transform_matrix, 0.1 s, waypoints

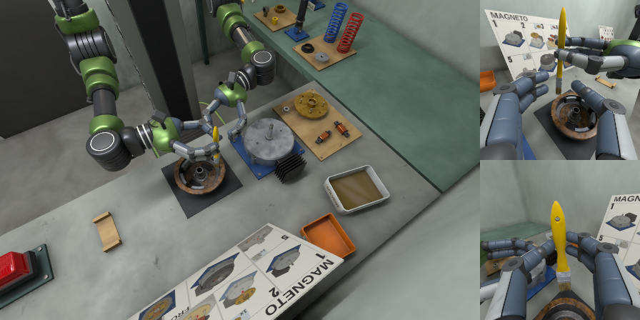R 597 -98 202, 69 72 -1, 72 -69 2, 13, tips 0 -15 145, 12 15 146, -12 15 146. L 557 -55 169, 71 -69 -14, -70 -72 0, 34, tips 0 26 146, 12 -25 146, -12 -25 146. Base. Camera 884 -219 665, -40 28 -87, 54 84 1
right matrix: -0.009 0.725 0.689 0.597 0.021 -0.689 0.725 -0.098 1.000 0.021 -0.009 0.202; gripper: 0.013; thumb: 0.000 -0.015 0.145; index: 0.012 0.015 0.146; middle: -0.012 0.015 0.146
left matrix: 0.102 -0.696 0.711 0.557 -0.094 -0.718 -0.690 -0.055 0.990 0.003 -0.139 0.169; gripper: 0.034; thumb: 0.000 0.026 0.146; index: 0.012 -0.025 0.146; middle: -0.012 -0.025 0.146
base: 0.000 0.000 0.000

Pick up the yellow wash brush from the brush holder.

right matrix: -0.003 0.722 0.691 0.595 0.003 -0.691 0.722 -0.097 1.000 0.004 0.000 0.204; gripper: 0.000; thumb: 0.000 -0.005 0.142; index: 0.012 0.008 0.144; middle: -0.012 0.008 0.143
left matrix: 0.103 -0.696 0.711 0.557 -0.094 -0.718 -0.690 -0.055 0.990 0.004 -0.139 0.168; thumb: 0.000 0.025 0.145
base: 0.000 -0.001 0.000
